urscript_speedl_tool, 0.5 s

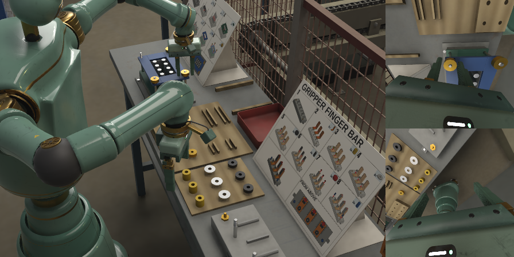R -56 822 907, -1 100 0, -26 -1 -97, 110. L -48 923 1533, 1 100 -1, -100 1 -8, 37. Base. Camera 1041, -1 61 79, 100 2 0

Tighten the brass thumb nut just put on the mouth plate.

speedl(in_tool([0.000, 0.000, 0.000, 0.00, 0.00, 0.00]), a=5) # right
rq_move(0) # right
speedl(in_tool([0.000, 0.001, 0.001, 0.01, 0.01, -2.12]), a=5) # left
rq_move(169) # left
set_base([0.000, 0.000, 0.000])
